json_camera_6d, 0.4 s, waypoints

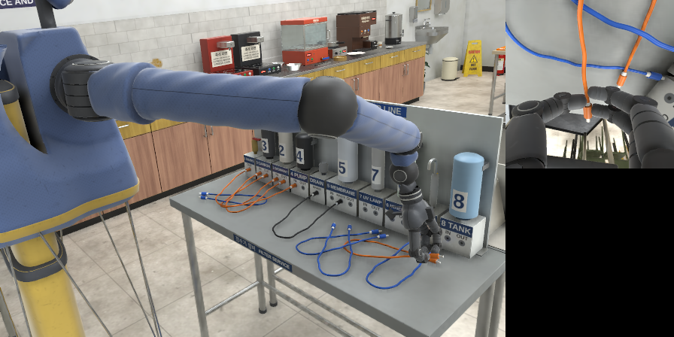R 500 252 1256, 33 93 18, 63 -36 69, 3, tips 0 -16 158, 15 6 160, -15 13 160. Camera 788, -8 -93 -36
{"arm": {"position": [0.500, 0.252, 1.256], "rotation": [-0.704, 0.113, 0.701, 0.630, -0.357, 0.690], "gripper": 0.003, "thumb": [0.000, -0.016, 0.158], "index": [0.015, 0.006, 0.160], "middle": [-0.015, 0.013, 0.160]}}

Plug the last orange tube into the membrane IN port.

{"arm": {"position": [0.500, 0.234, 1.247], "rotation": [-0.658, 0.228, 0.718, 0.635, -0.344, 0.692], "gripper": 0.000, "thumb": [0.000, -0.010, 0.156], "index": [0.015, 0.001, 0.158], "middle": [-0.015, 0.008, 0.157]}}
